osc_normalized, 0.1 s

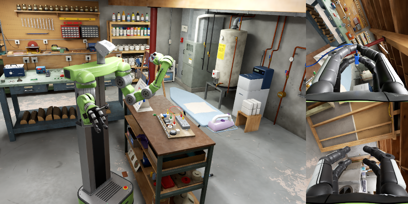R 579 -537 567, 90 -41 -11, 0 -24 97, 30, tips 18 -23 147, 18 23 147, -18 23 147, -18 -23 147. L 254 377 700, -85 52 -7, 20 44 87, 0, tips 19 3 146, 18 -6 146, -18 -10 146, -18 11 146. Base. Camera 1287 -1185 1091, -50 77 -39, 83 56 4

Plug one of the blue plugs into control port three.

[0.000, 0.000, 0.000, 0.000, 0.000, 0.000, 0.52, 0.000, 0.000, 0.000, 0.000, 0.000, 0.000, 0.000, 0.000, 0.000, 0.000, 0.000, 0.000, 0.000, 0.000, 0.000, 0.000, 0.000, 0.000, 1.00, 0.000, 0.000, 0.000, 0.000, 0.000, 0.000, 0.000, 0.000, 0.000, 0.000, 0.000, 0.000, 0.155, -0.085, 0.026]
